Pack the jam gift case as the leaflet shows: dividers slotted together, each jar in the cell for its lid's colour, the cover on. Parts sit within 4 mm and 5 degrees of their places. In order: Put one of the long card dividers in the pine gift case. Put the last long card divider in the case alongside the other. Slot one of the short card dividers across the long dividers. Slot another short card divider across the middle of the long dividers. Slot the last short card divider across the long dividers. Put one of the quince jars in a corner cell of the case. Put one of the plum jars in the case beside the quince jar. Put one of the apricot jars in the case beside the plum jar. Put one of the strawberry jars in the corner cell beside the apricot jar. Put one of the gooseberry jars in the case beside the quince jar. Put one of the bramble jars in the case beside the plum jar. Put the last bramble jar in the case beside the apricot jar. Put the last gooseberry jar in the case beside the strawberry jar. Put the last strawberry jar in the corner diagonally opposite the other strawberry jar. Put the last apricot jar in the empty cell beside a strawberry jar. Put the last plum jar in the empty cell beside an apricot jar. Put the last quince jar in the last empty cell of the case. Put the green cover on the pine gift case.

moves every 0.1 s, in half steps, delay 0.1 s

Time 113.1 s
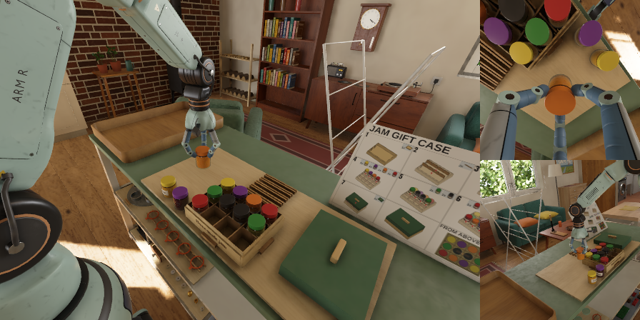C534 R469594400500600501412500548040t500472646i525514646m475515646e437480338

R528502397
R528502397
R530502396
R530500396
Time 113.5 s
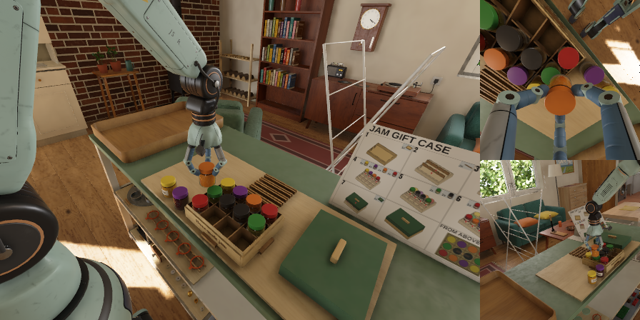C534 R475595380500600501412500548040t500472646i525514646m475515646e435476329

R528500405
R523502419
R513500455498498500500
R505498486
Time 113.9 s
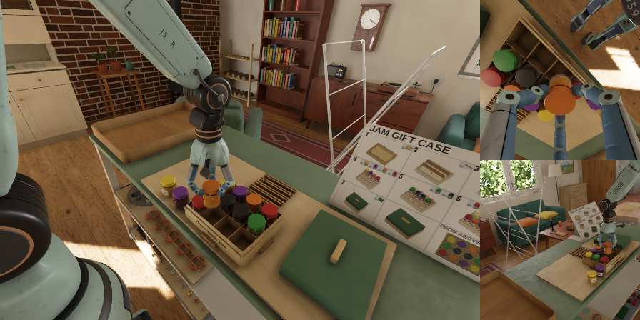C534 R480596361500600501412500547040t500472646i525514646m475514646e433473320

R502500500498500500500
hold
hold
R500498500
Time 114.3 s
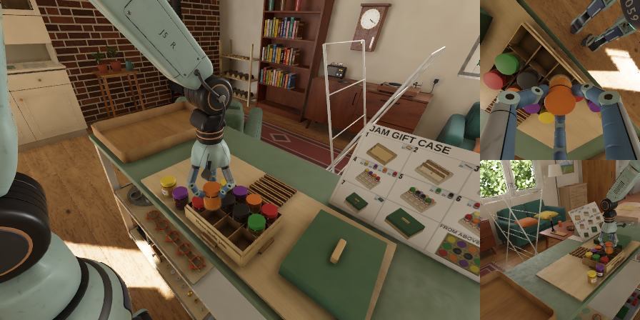C534 R481596360500600500412500547040t500472646i525514646m475515646e433473320

R500510500
R498532500
R498548500
R500554500
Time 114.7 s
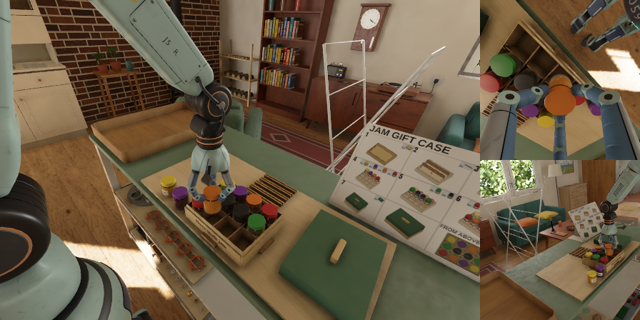C534 R480602360500600500412500547040t500472646i525514646m475515646e436475323

R500552500500500498500i480490491m520488490
R498552500
R498546500
R500534500
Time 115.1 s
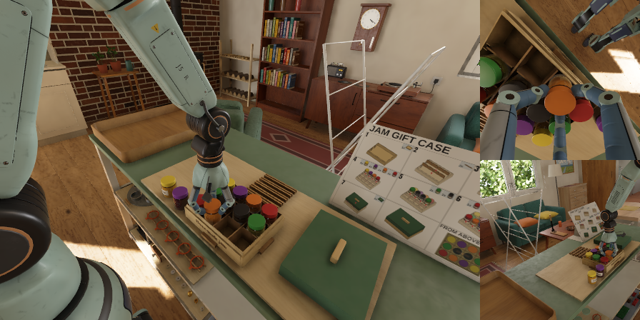C534 R480613360501600500412501547040t500472646i524514646m475514646e443478329

R500522500
hold
hold
hold
Rt500508497i490495496m511494496
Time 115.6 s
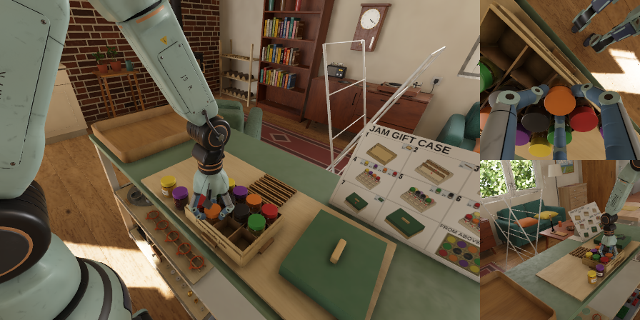C534 R480616360501600500412501547042t500471646i525515645m474515646e445480330

Rt500501500i499500500m501500500
Rt500498500i502501500m498501500
R500496500t500496500i503502500m497502500
R498474502500498500500t500489500i509505501m491505500
R490452507500496500500t500485500i514508500m488507500
R458460530500488500500t500489500i510506501m491505500
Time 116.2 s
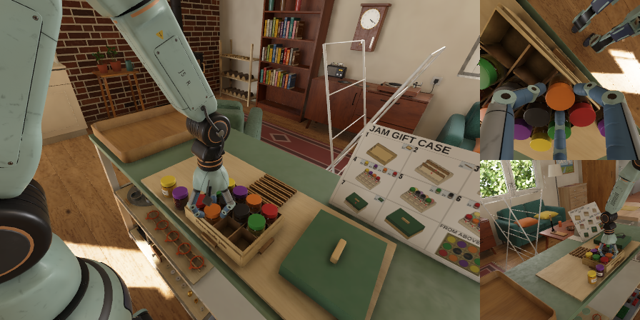C534 R480610361501600500411501546061t500461647i533519646m466519646e441477327

R427480554500480502500t500495500i505503500
R414496563500478502500
R412502565500478502500
R418504559500480502500
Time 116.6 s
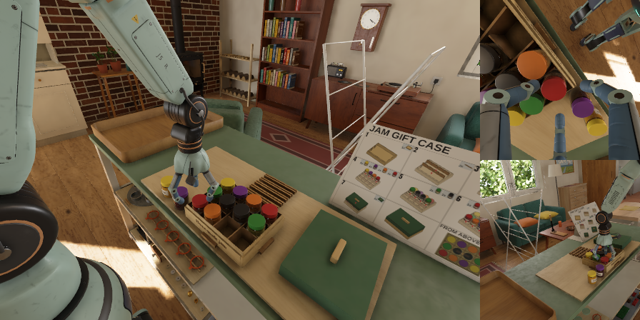C534 R462608374501600500405501531072t500456647i538522646m462522646e434476329

R429504550500482502500
R458504530502488502500
hold
R500500500
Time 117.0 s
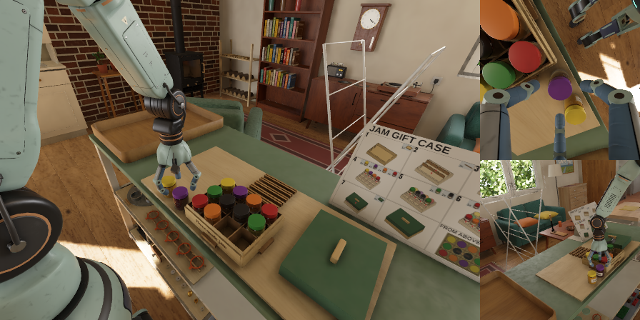C534 R452609381501600500403501523072t500456647i538522646m462522646e432477333

hold
R500504500t500506500i495497500m505497500
R500522498t500512500i490494500m510494500
R502540496t500512500i490494500m510494500
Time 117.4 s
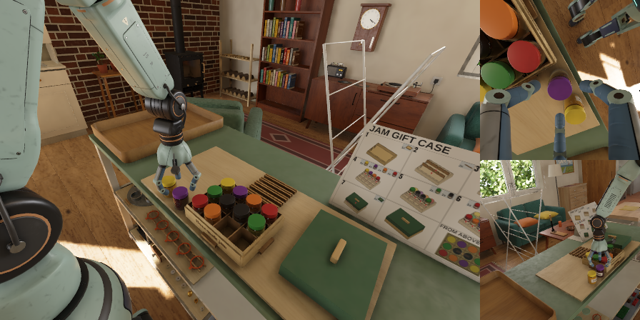C534 R452611380500600500403500523062t500461647i534520646m466520646e433477334

R502542498t500512500i490494500m510494500
R500534500t500503499i497498499m504498499
R500518500t500511496i487492495m513493495
Rt500519492i477486489m524487489
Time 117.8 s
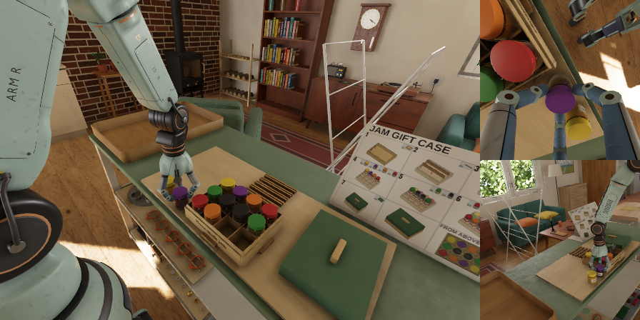C534 R453618380500600500403500523044t500470646i526515646m474515646e436480339

Rt500524489i471483484m529484484
Rt500523490m528484485
R500496500
R500476500
R500450500i472484485
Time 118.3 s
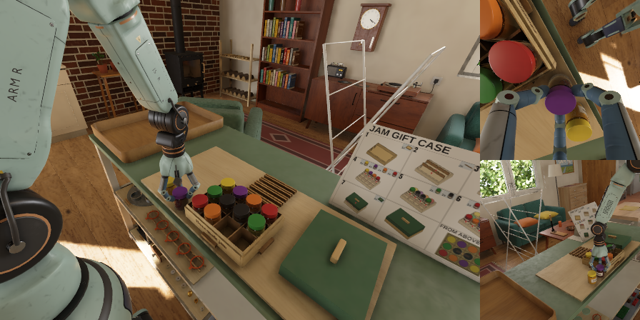C534 R453618380500600500403500523040t500473645i525514645m475514645e436480339

R500424500500502500500
R502410498500504500500
R521416483500508500500
R542436466498512500500
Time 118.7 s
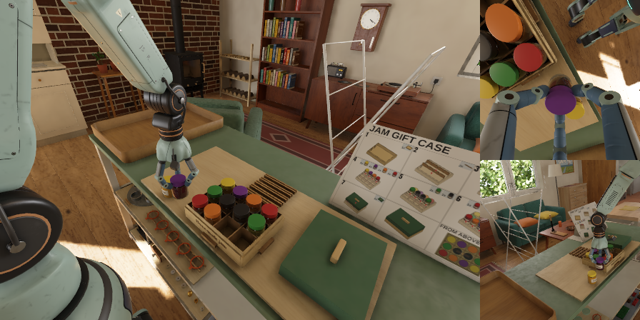C534 R453600380500600501403500525040t500473645i524515645m475514645e429473324

R563466454498512502500
R575490444500514502500
R578502440500514500500t500521491i473484486m527485486
R578504438498514498500
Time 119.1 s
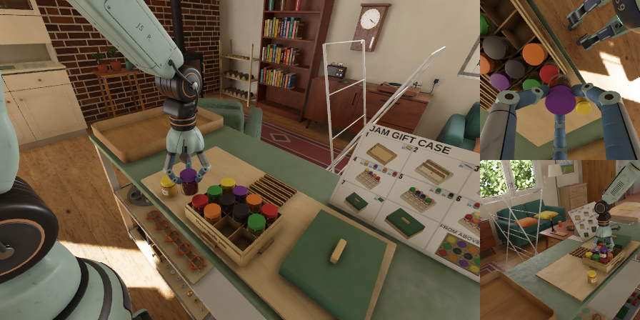C534 R468594369499600501406499535040t500473645i524515645m475514645e429472318

R580506439498514498500
R580506441498514498500
R571504446498512498500
R561504451498510498500i474484486m526485487
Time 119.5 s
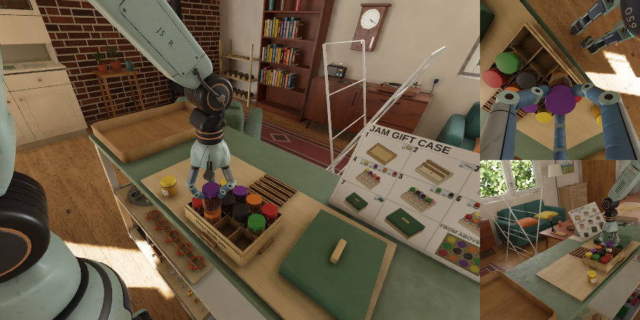C534 R485595356499600500410499544040t500473645i525514646m475514645e434473319

R538504470
hold
R500500500t500520492i474485486m525485487
hold
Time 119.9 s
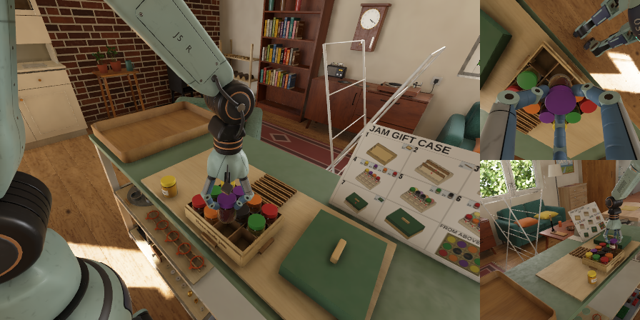C534 R491595351500600500412500547040t500473645i525514646m475514646e436474319

R500502500i475485487m525486487
R500522500t500519492
R500542500500500502500i476485487m524486488
R500552502
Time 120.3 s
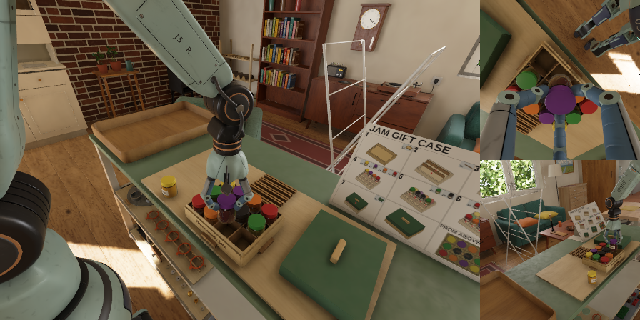C534 R491597351500600500412500547040t500473646i525514646m475514646e437474320

R500552500
R500552500500500500500
R500550500
R500540500
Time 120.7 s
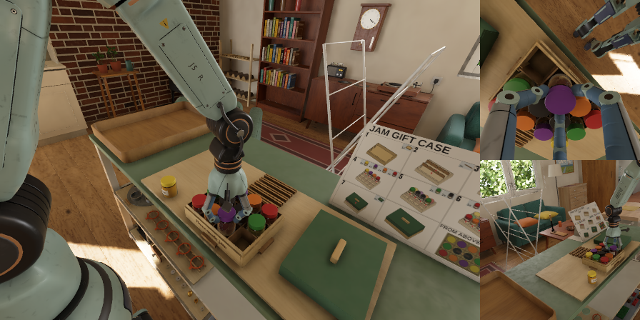C534 R491611351499600500412499547040t500472646i525514646m475514646e447479326

R500528500
R500514500i476486488m523487488
hold
hold
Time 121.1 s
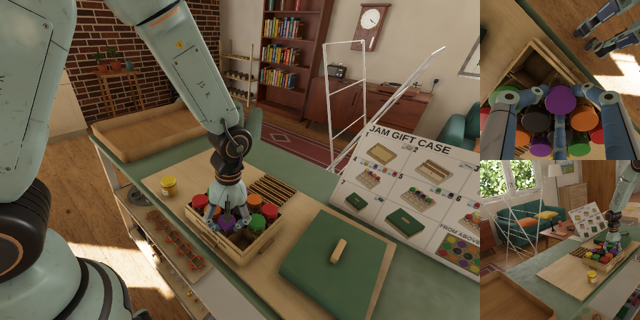C534 R491616351499600500412499547040t500473646i525514646m475514646e450481327

Rt500514495i482489492m518490492
Rt500505499i493496498m506496498
Rt500499500i501500500m499500500
R500496500t500497500i503502500m497501500
R498476500t500495500i504502500m496502500
R492456506t500485500i512507500m488507500
R464458530t500487500i510506500
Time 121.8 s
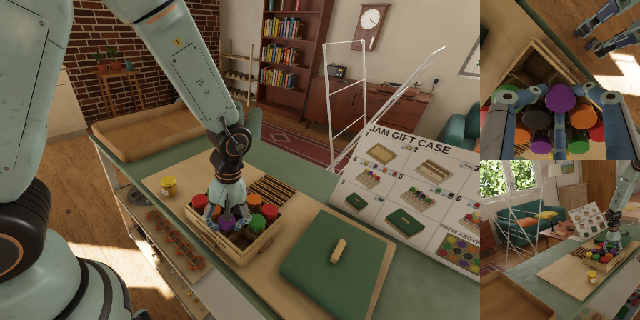C534 R491612351499600500412499547049t500467646i529516646m471516646e446478325

R437476554m492505500
R422490568t500498500i503502500
R418500569m499501501
R418504567
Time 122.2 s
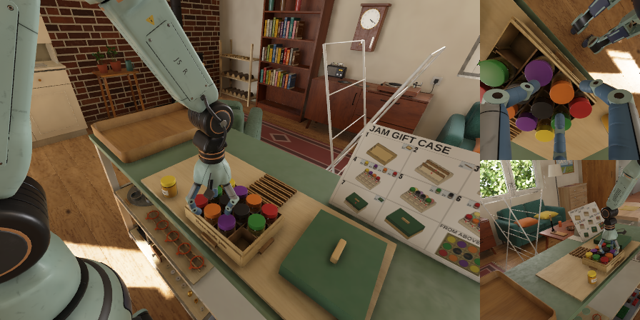C534 R477607363500600499412500547071t500456646i537522646m462522646e438476327

R418504569
R418502569502500500500
R418502571
R418504571
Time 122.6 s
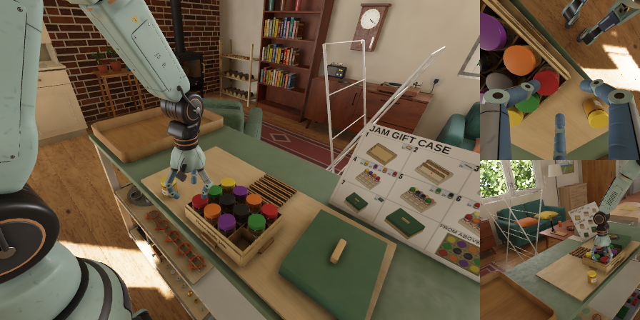C534 R459608377500600499412501547071t500456646i538522646m462522647e433477332

R418504569
R426504564
R437504554
R462502532
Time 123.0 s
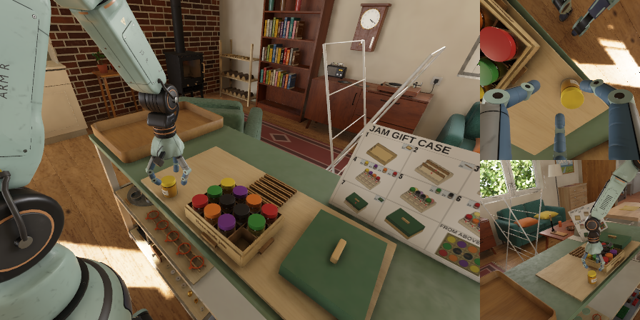C534 R444608390500600499412501547071t500456646i538522646m462522647e430478338

hold
hold
R500500500500500500500
R500500502
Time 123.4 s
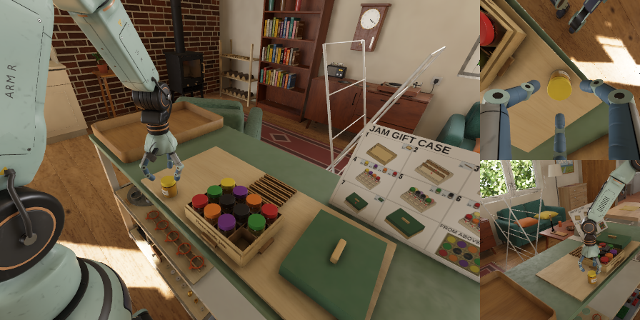C534 R439609394500600500412500547071t500456646i538522646m462522647e429479340

hold
R500504500t500506501i495497501m506497500
R500524498t500512501i490494501m511494500
R500542500t500512500i490494500m511494499
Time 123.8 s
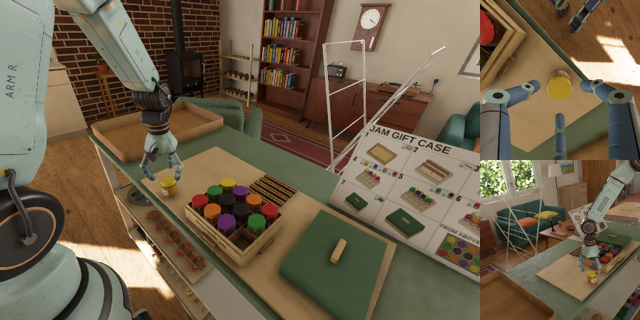C534 R439609394500600500412500547066t500460647i536521647m464521647e430480342

R502542500t500511500i489494500m511494500
R502532500t500507498i492495498m508495498
R500516500t500514495i482490493m517490493
Rt500520491i476486487m523487487
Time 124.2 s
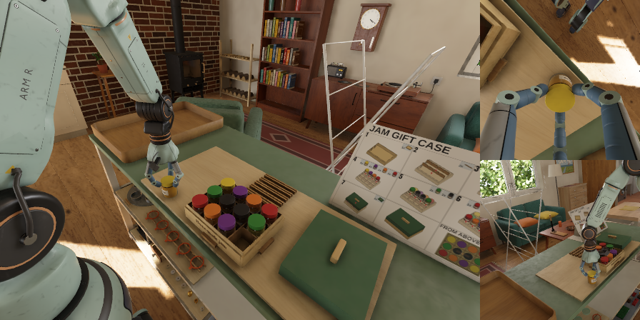C534 R439617394500600500412500547042t500471646i526515646m475514646e431483347

Rt500518492i478487488m521488489
Rt500518493i478487489
R500498500t500519492i477486488m522487489
R500472500i476486488m523487488
R500442500
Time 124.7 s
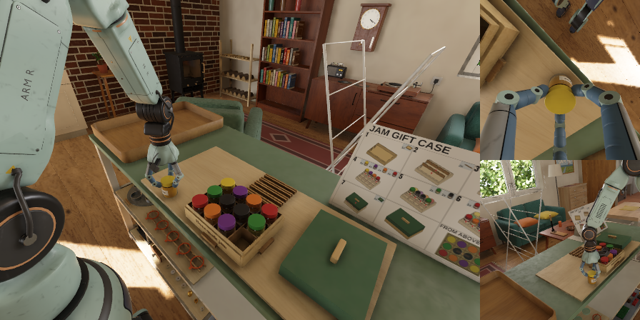C534 R439615394500600500412500547040t500472646i525514646m476514645e431482345

R500412500
R504398496
R530414474
R559446449
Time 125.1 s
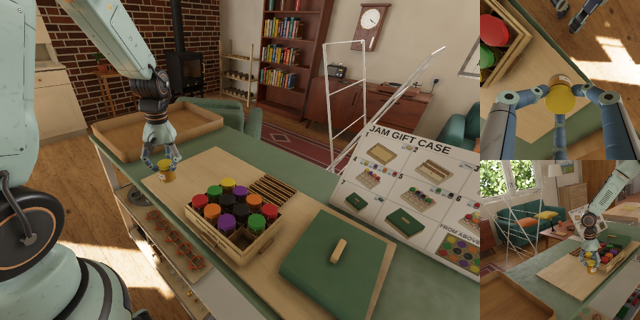C534 R440598393500600500412500547040t500472646i525515646m476514645e428476334

R578474434
R584494427
R586502425
R586504427
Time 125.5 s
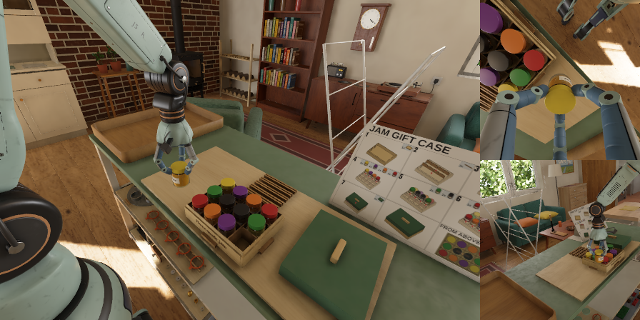C534 R459593377499600500412499547040t500472646i525515646m476514645e428472321

R586504427
R585504425
R585502425i477485488
R586502425
